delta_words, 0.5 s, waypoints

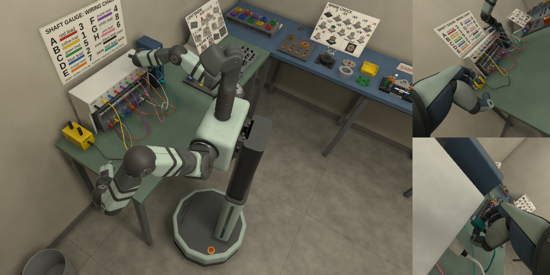R -222 1027 1296, -1 99 10, 50 -8 86, 7, tips 16 25 91, 15 50 92, 5 38 52, -8 37 46. L -291 1004 575, 10 91 40, 40 33 -85, 13, tips 14 -21 90, 14 -58 91, 5 -36 63, -8 -34 56. Base. Camera 2106, 7 79 62, 100 -8 0

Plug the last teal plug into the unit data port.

R left 9 away 2 cw 1 tipright 1 close 7t501507497i501492496m500500500r500500500 L left 1 tipaway 0t500501500i500500500m500500500r500500499 B500500500
